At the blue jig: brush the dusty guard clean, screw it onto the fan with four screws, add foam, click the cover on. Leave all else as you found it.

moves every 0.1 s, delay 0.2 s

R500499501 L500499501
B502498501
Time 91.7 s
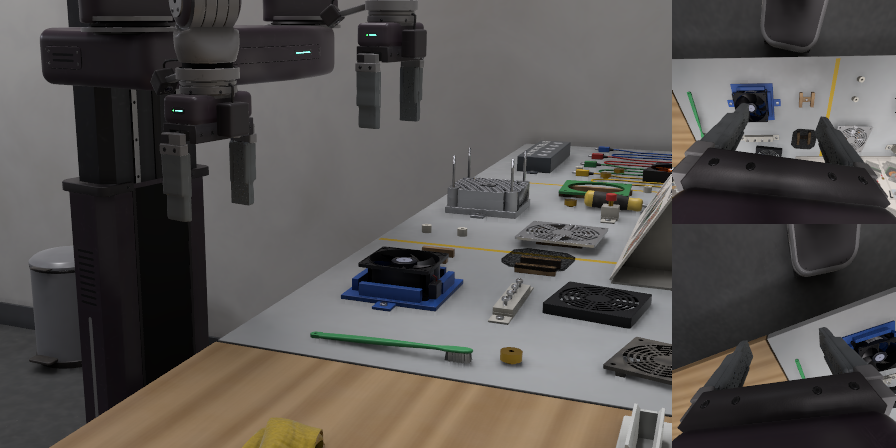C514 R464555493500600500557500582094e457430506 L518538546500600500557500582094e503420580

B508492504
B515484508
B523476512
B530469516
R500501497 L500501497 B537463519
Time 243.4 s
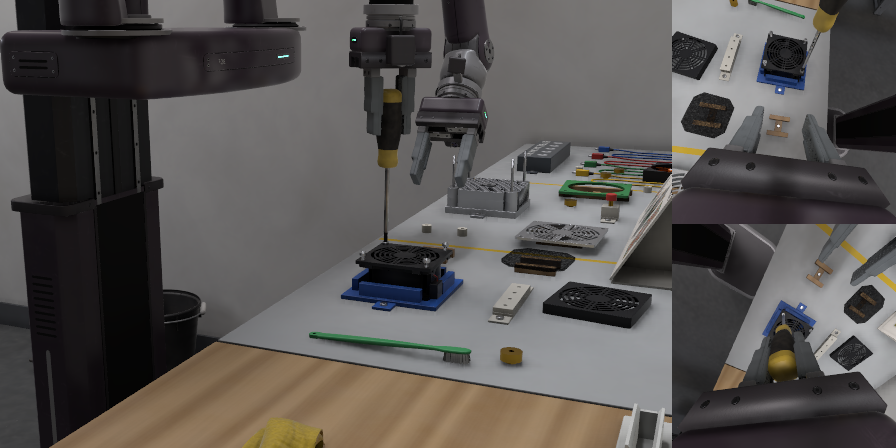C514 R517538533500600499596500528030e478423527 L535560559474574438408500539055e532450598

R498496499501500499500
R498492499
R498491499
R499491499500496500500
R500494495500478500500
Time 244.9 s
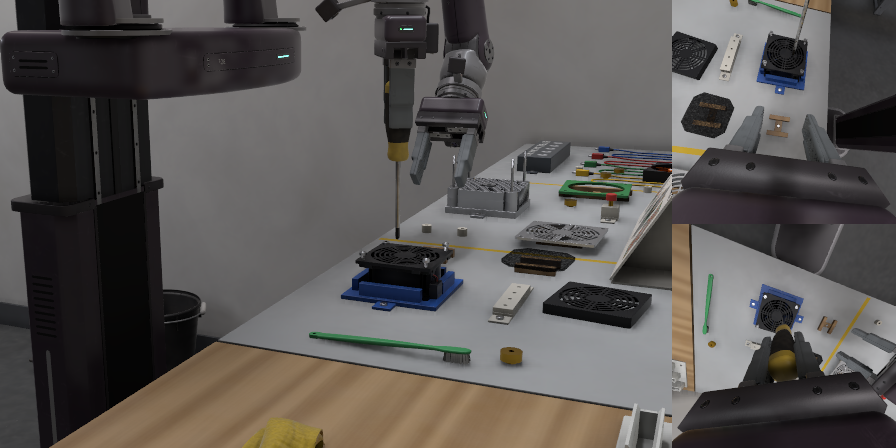C514 R520534522500600501471499596030e477421520 L535560559474574438408500539055e532450598

R503498486500446500500
R503499486499447499500
R503499487499447499500
R503499487500447500500
R504499487500447500500
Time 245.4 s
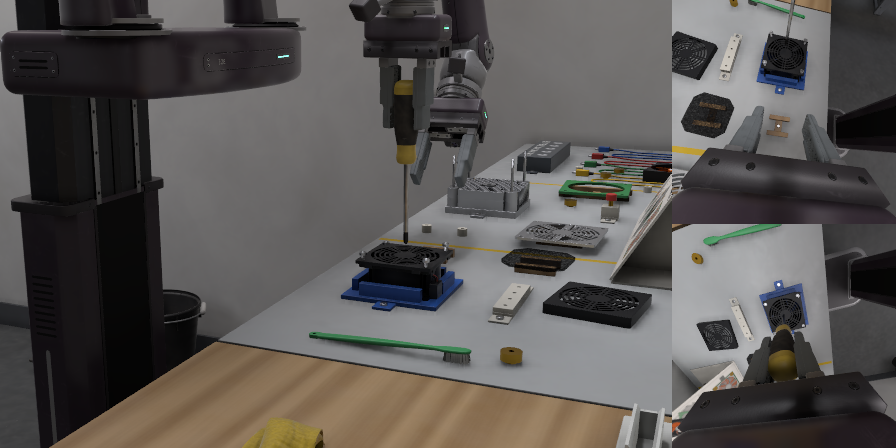C514 R522534515501600500404501528030e478422516 L535560559474574438408500539055e531450598

R505499487499447499500
R504498487499447499500
R504498487500447500500
R504499488500450500500
R502499493500468500500
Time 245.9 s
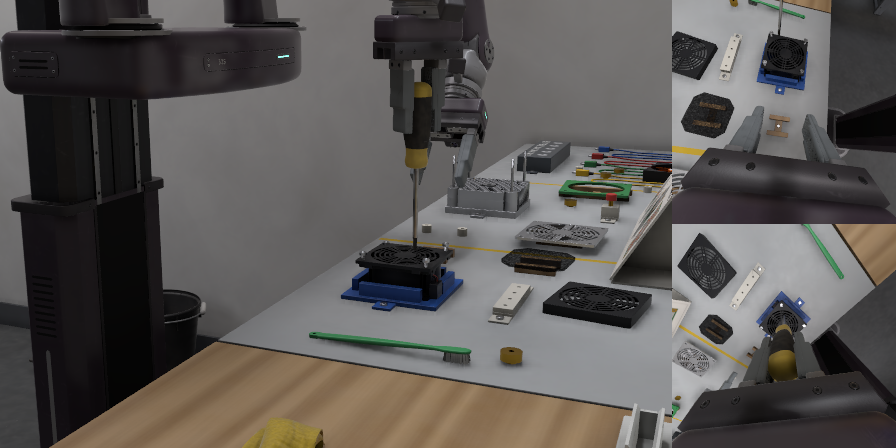C514 R524534508501600500424501436030e480423513 L535560559474574438408500539055e531450598

R500499497
R499499500500498499500
hold
hold
hold
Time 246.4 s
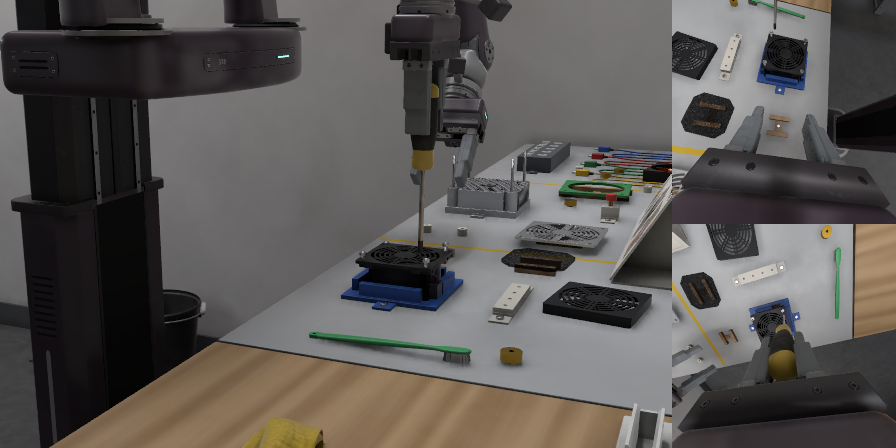C514 R526534505501600500453501412030e480423512 L535560559474574438408500539055e531450598

hold
R503502499
R506504499500500501500
R505502499
R502500499
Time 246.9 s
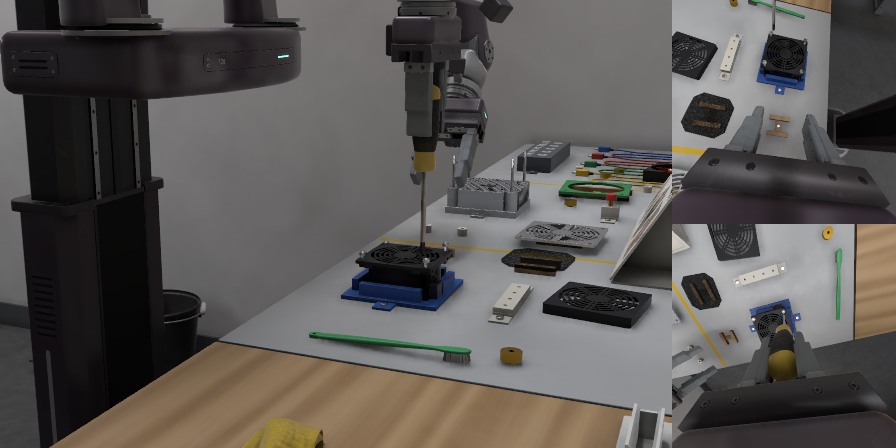C514 R527535505500600500453500412030e482425512 L535560559474574438408500539055e531450598

R499501500
R498504500
R499503500
R499502501500504499500
R499502501500524499500
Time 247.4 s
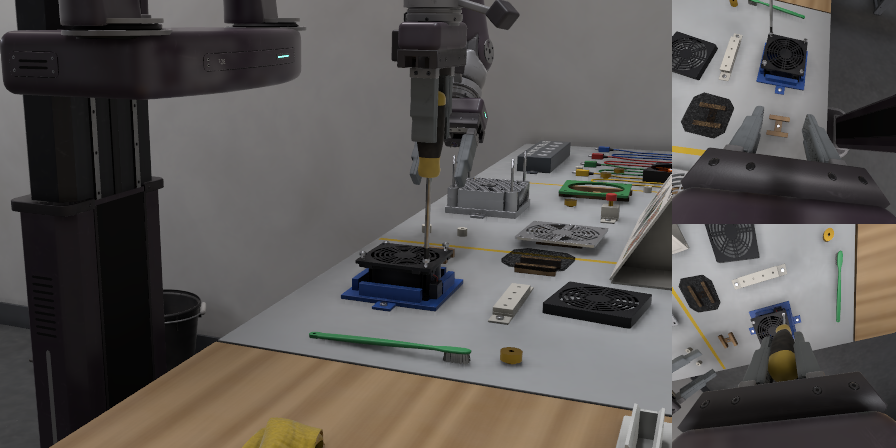C514 R528536505500600500453500412030e483426512 L535560559474574438408500539055e531449598

R499502500501546499500
R499502500501557499500
R499501500501560500500
R499501501500560500500
R499501501500559499500
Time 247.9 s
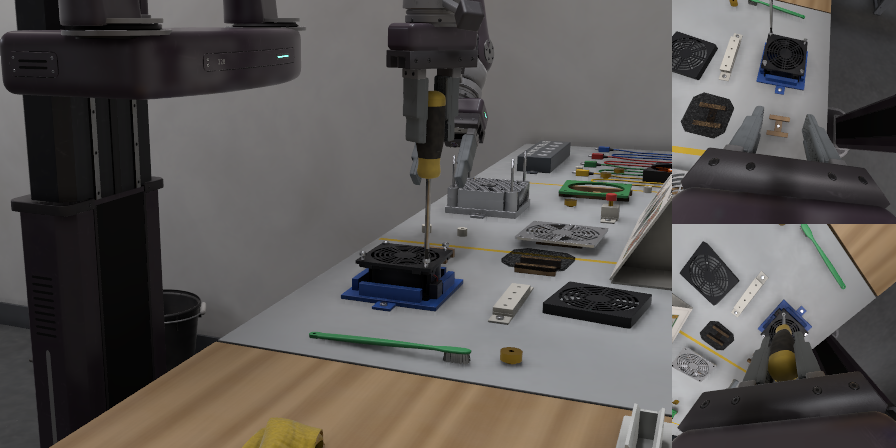C514 R527536505500600500405500470030e483426511 L535560559474574438408500539055e532450598

R498501501500559499500
R499501501501560499500
R499501501501560500500
R499501501501559500500
R499501502500559499500
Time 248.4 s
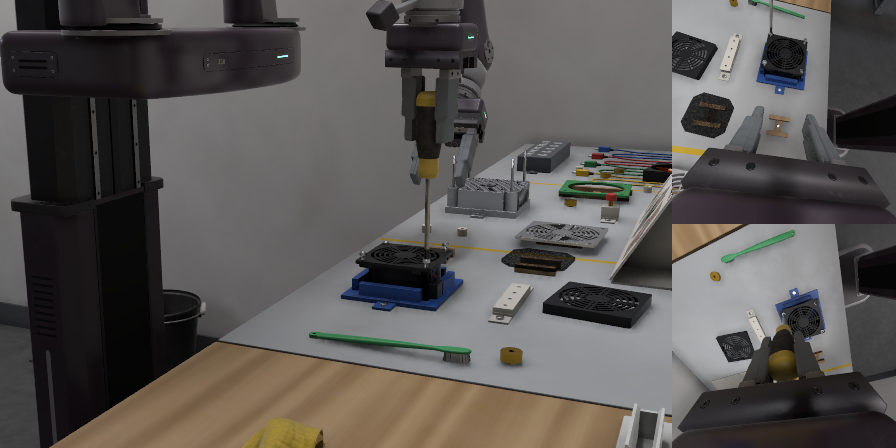C514 R527536505500600500430500571030e483426512 L535560559474574438408500539055e532450598

R499501502500559499500
R500501501501560499500
R500501500501560499500
R500501501501559499500
R500501501501559499500
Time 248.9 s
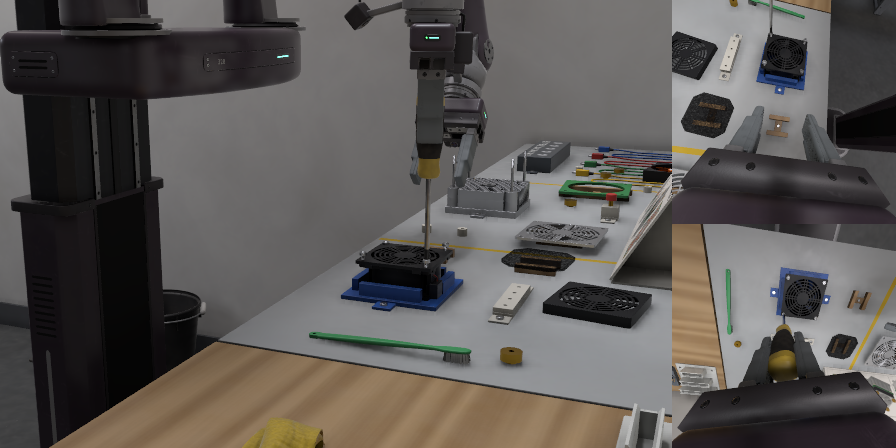C514 R527537506500600499531501595030e483426512 L535560559474574438408500539055e532450598

R500501501501559499500
R500501500501560499500
R500501500501560499500
R500501500501559499500
R500501500500559499500
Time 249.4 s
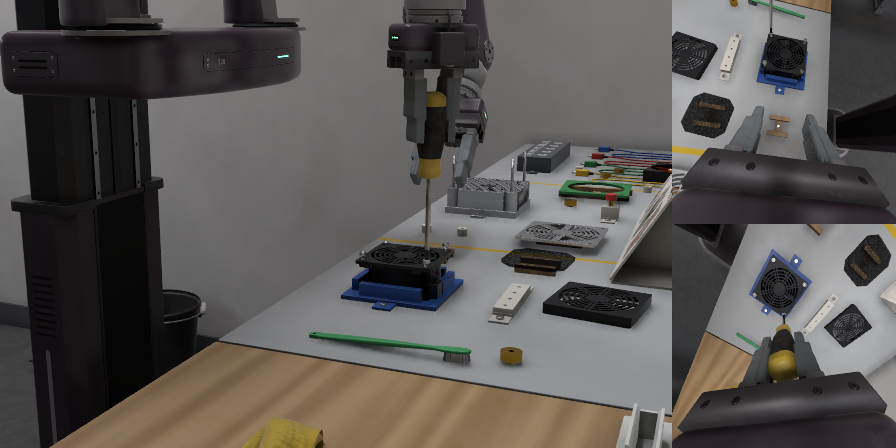C514 R528537505500600499599500516030e484426512 L535560559474574438408500539055e532450598

R500501500500559499500
R500501500500559499500
R500501500500560499500
R499501499500560499500
R499501499500555498500
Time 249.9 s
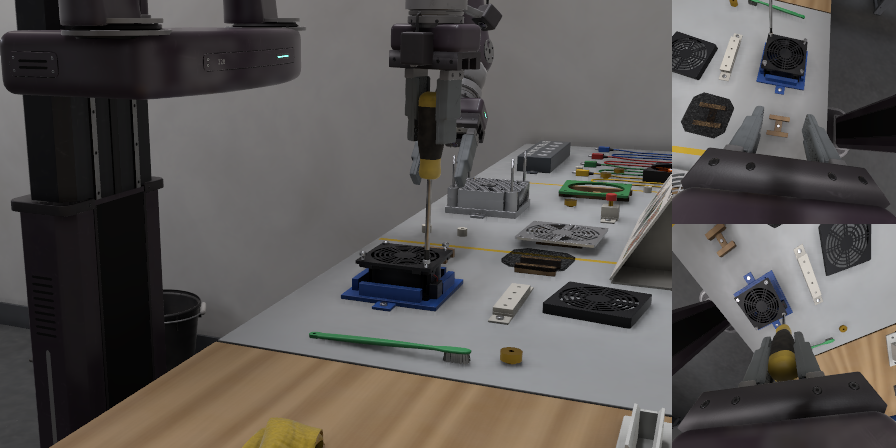C514 R528537505499600499559500420030e484426512 L535560559474574438408500539055e532450598

R499499500500531499500
R500497500500506499500
R500494500
R499492500501495499500
R498494501501476500500
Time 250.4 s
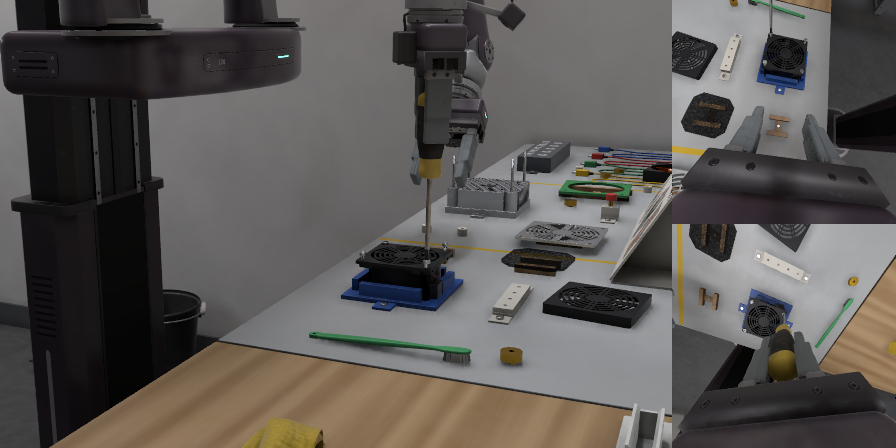C514 R528536505500600500517500401030e483425512 L535560559474574438408500539055e531450598

R499497501500454500500
R499499501500444500500
R499500501500443500500
R498500500500443500500
R498499500500443500500
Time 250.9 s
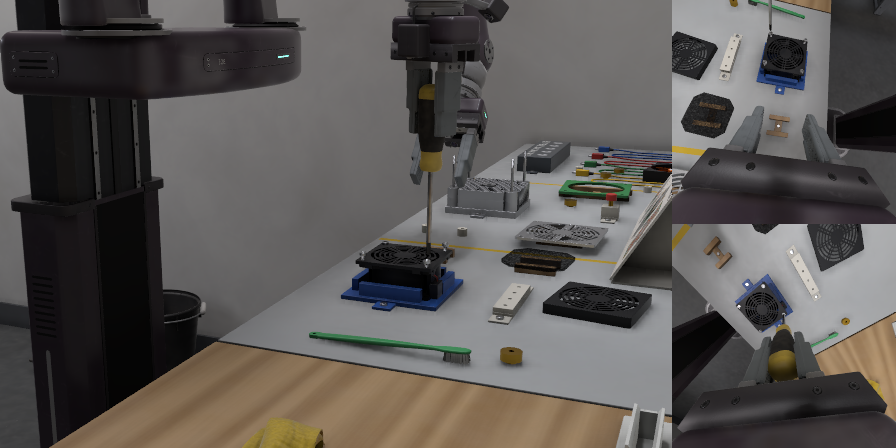C514 R528535506500600500581500441030e483425512 L535560559474574438408500539055e531450598

R498499501501443500500
R498499501501442500500
R498499500500442500500
R498499500500442500500
R498500500500443500500
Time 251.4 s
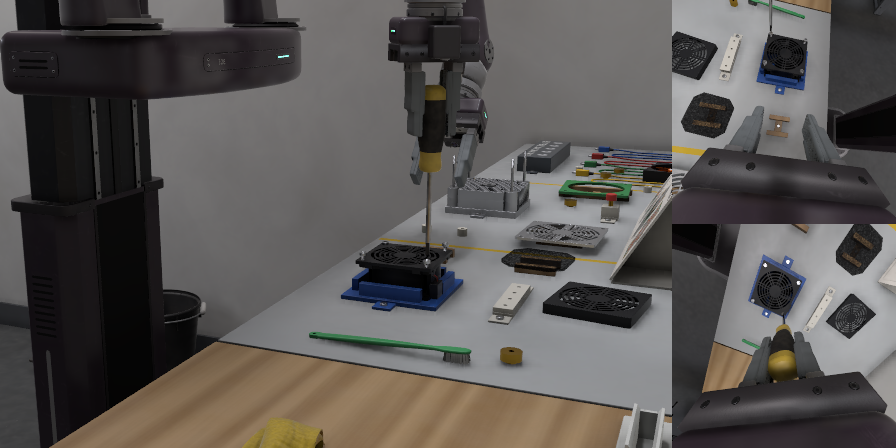C514 R528535506500600500591500543030e482425512 L535560559474574438408500539055e531450598

R498500500500443500500
R498499500500442500500
R498499500500442500500
R498499499500442500500
R498499499500442500500
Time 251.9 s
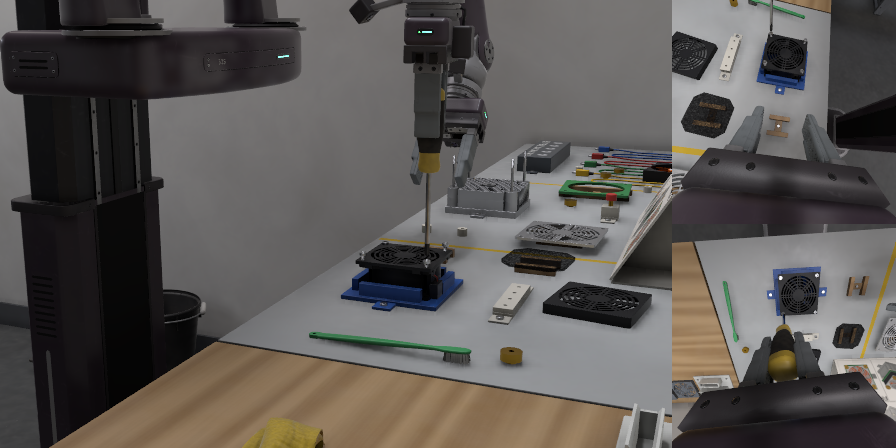C514 R527535506500600500506500600030e482425512 L535560559474574438408500539055e531450598

R499499499500443500500
R499499499500443500500
R499500499501443500500
R499500499501442499500
R499499499500442499500
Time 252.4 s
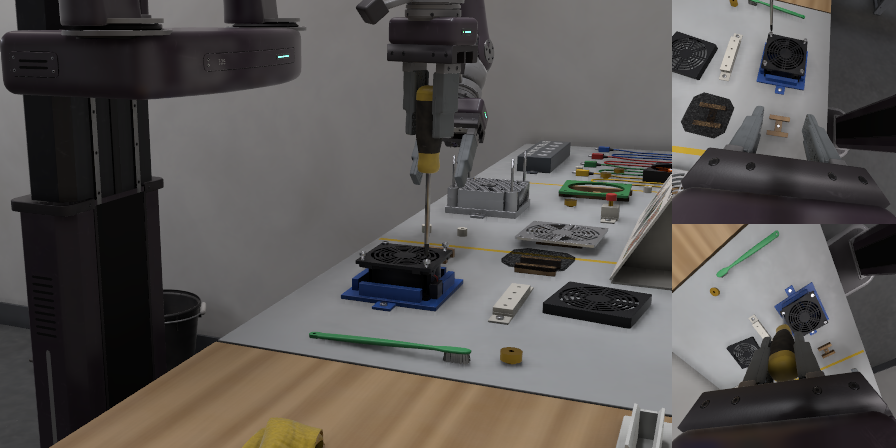C514 R527535505500600500416500554030e483425512 L535560559474574438408500539055e531450598

R499499499500446499500
R499503500500466500500
R499506500
R499505500500498500500
hold
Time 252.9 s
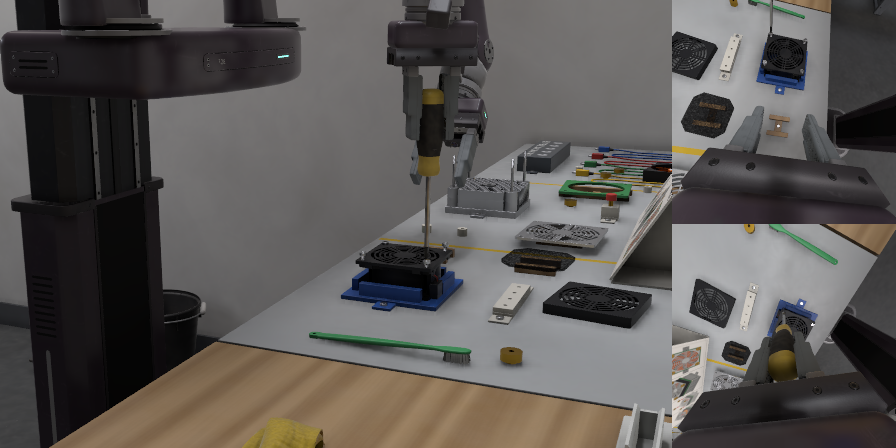C514 R527537505500600500401500483030e483426511 L535560559474574438408500539055e531450598

hold
R499499500
R499496500
R499494500
R498494501500497500500
R497495501500483500500
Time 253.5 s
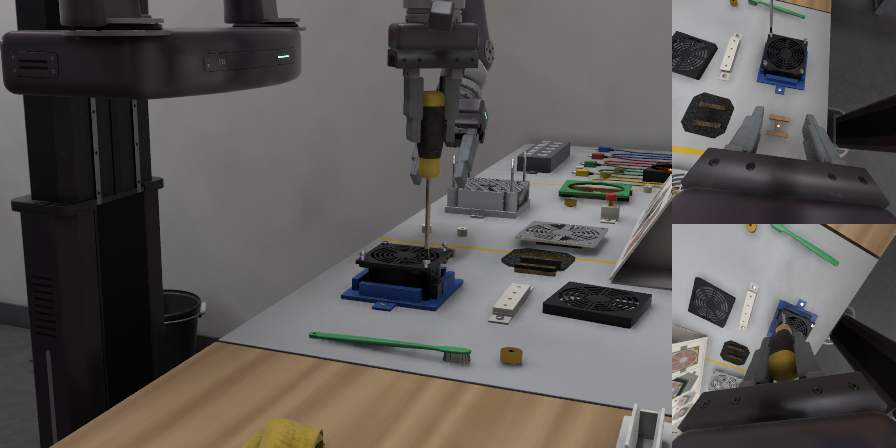C514 R527536505500600500401500483030e483425511 L535560559474574438408500539055e531450598

R497497501500469500500
R497498501500462499500
R496498502500460499500
R496498502500460500500
R496498501500463500500
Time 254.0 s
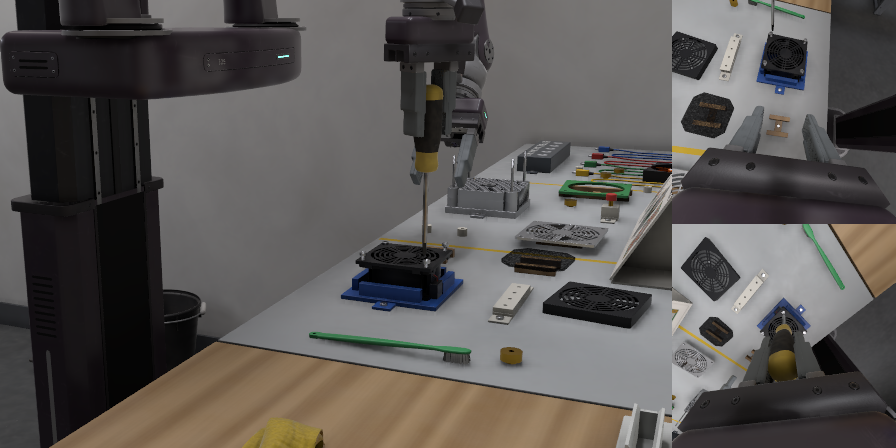C514 R526535506500600500419500441030e482424512 L535560559474574438408500539055e531450598

R498499501500477500500
R499499500500492500500
R499499500
hold
hold
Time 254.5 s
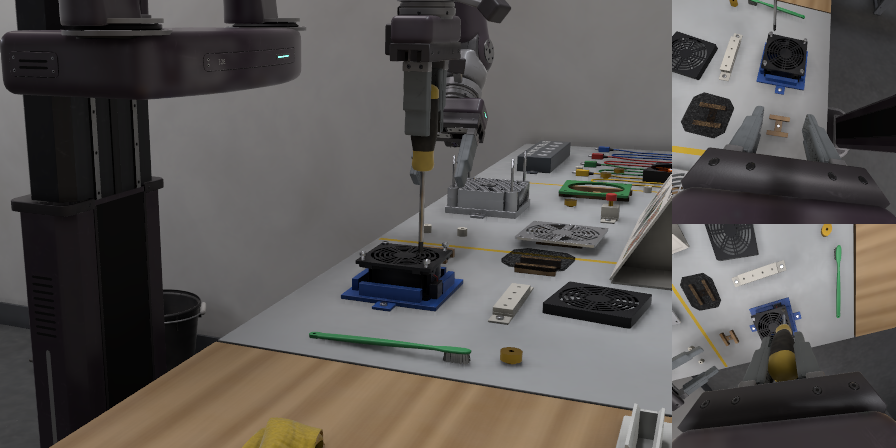C514 R526534506500600500451500413030e481424512 L535560559474574438408500539055e531450598

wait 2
R502501498
R505503496
R504503497
hold
R499502500
R498504500
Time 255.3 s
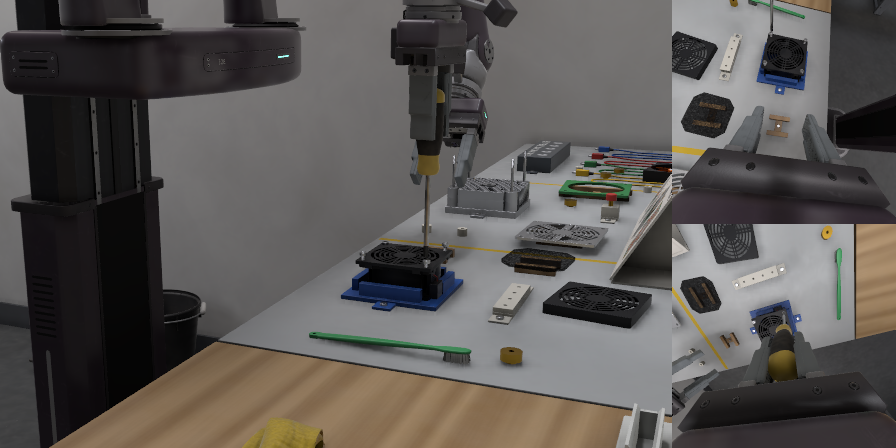C514 R528536505500600500451500413030e483425512 L535560559474574438408500539055e531450598

hold
R499502500500503500500
R499502500500523500500
R499502500500546500500
R498502500500557499500
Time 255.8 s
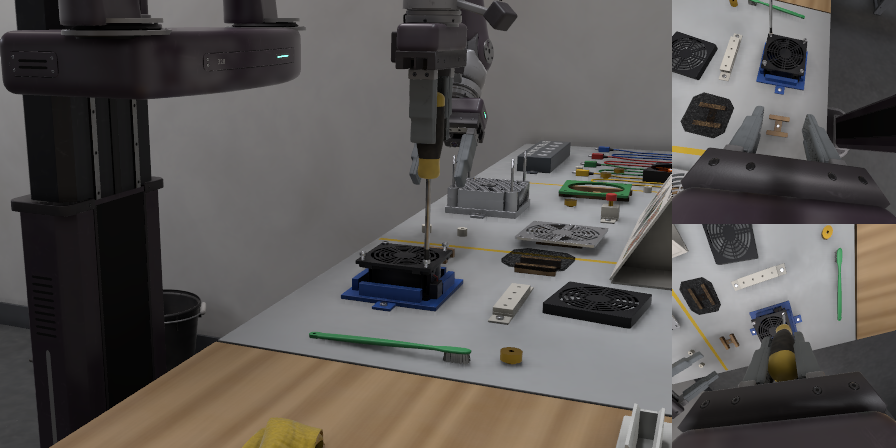C514 R527537505500600500446500416030e484426512 L535560559474574438408500539055e532450598

R498502500500559499500
R499502500500559500500
R499502500500559500500
R499502500500559500500
R499502500500559499500
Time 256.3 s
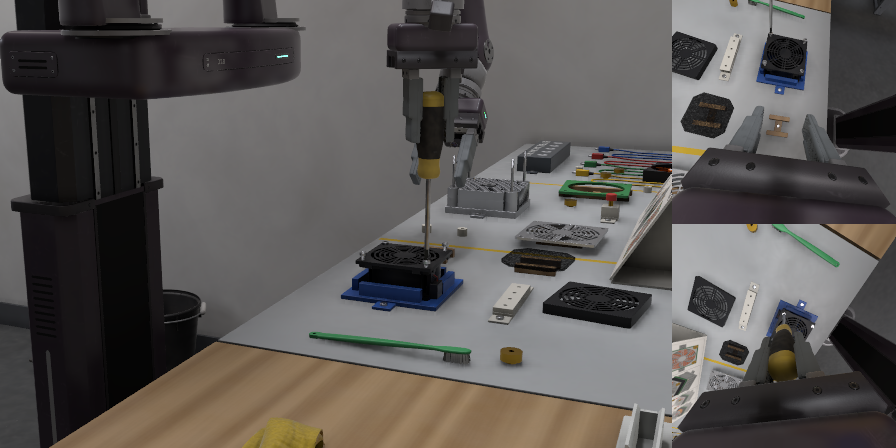C514 R527537505500600500400500503030e483426512 L535560559474574438408500539055e532450598

R499502500500559499500
R499501500500559500500
R499501500500559500500
R499501500500559500500
R499501500500559499500
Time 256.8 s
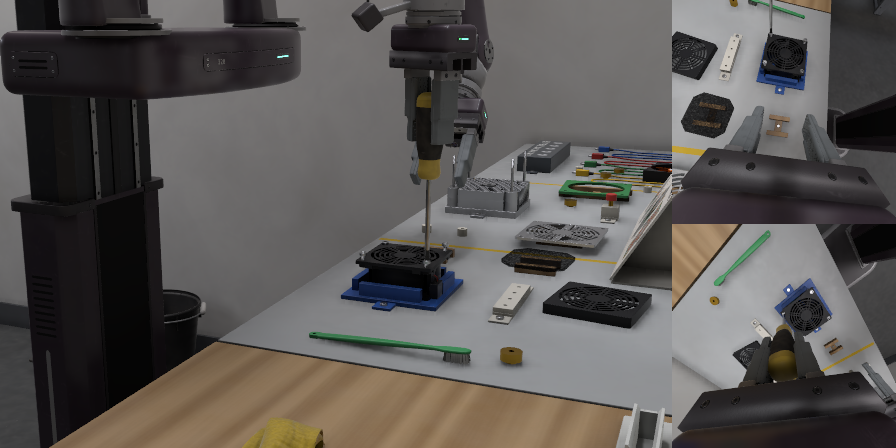C514 R527537505500600500456500590030e484426512 L535560559474574438408500539055e532450598

R499501500500559499500
R499501500500559499500
R499501500500559500500
R499501500500559500500
R499501500500559499500
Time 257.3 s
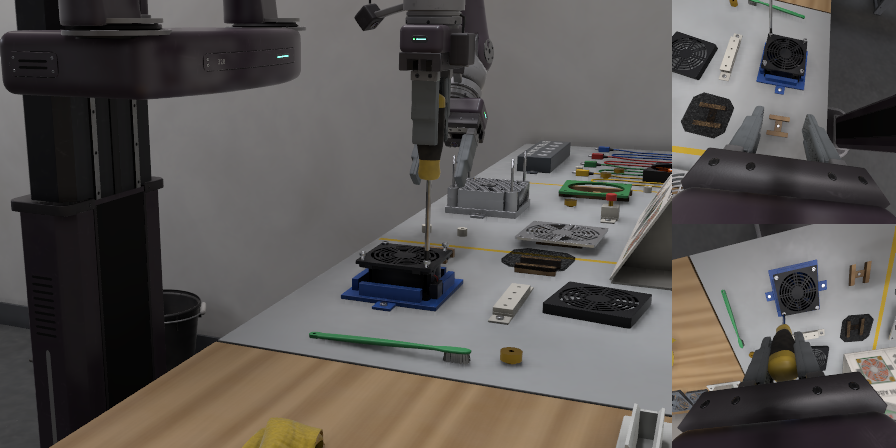C514 R527537505500600500559500580030e484426512 L535560559474574438408500539055e532450598

R498501500500559499500
R499501500500559499500
R499501500500559499500
R499501500500559500500
R499501500500559499500
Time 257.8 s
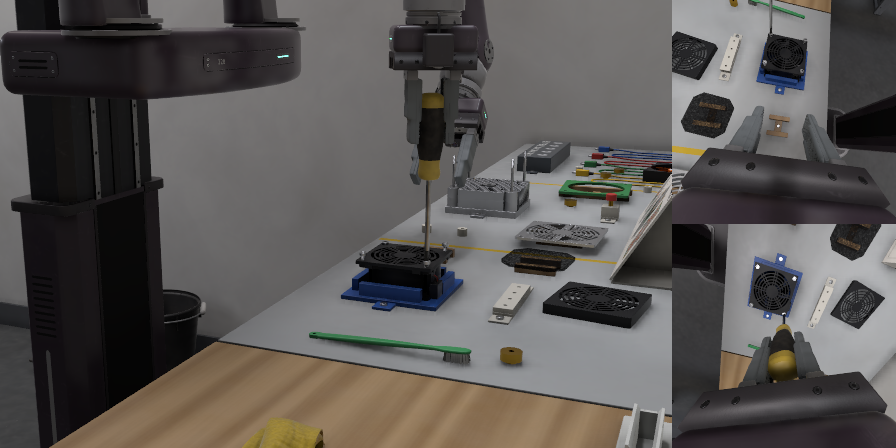C514 R527537505500600500599500485030e484426512 L535560559474574438408500539055e532450598

R499501500500559499500
R499501500500559499500
R499500500500555500500
R499499500500531500500
R499497500500506499500
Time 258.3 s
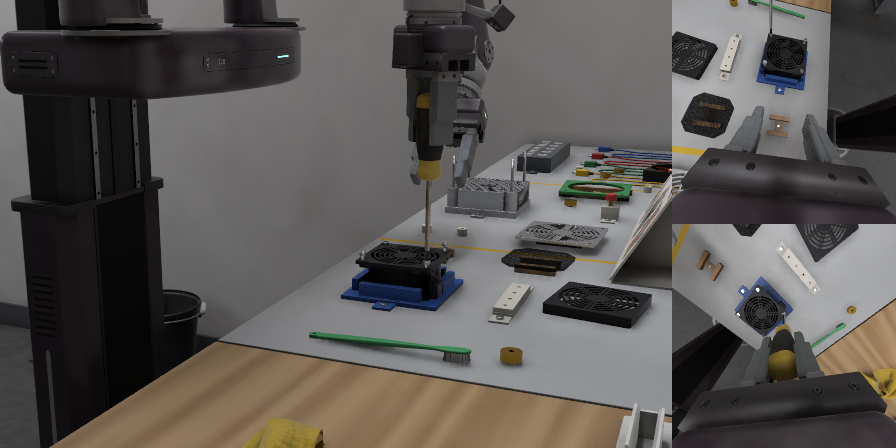C514 R527537505500600500534500406030e484426511 L535560559474574438408500539055e532450598

R498494500500497499500
R499492500500494499500
R499494500500476500500
R499497500500455500500
R499499500500445500500
